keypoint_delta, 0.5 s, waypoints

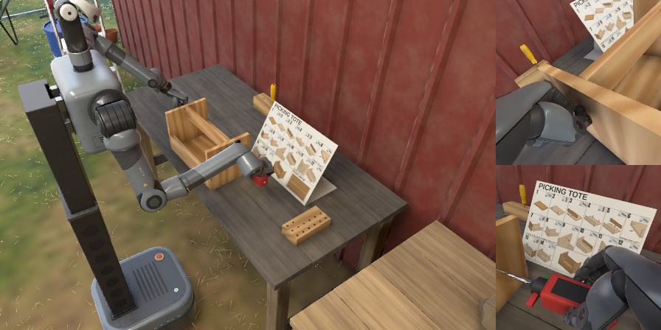R 17 1084 1201, -26 89 36, 80 0 60, 35, tips 16 20 123, 26 71 125, 6 72 124, -15 73 121. L -346 1112 1679, 4 97 -24, -98 -1 -19, 0, tips 37 -64 102, 25 -45 63, 6 -41 65, -13 -38 59. Base. Camera 2048, -1 66 76, 100 1 0

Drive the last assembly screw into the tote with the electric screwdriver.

R496501505509498509484498492t510552475i497469488m500482493r498494499 L501500498496500500504500501t500496498i500501500m500500500r500500500 B500500500
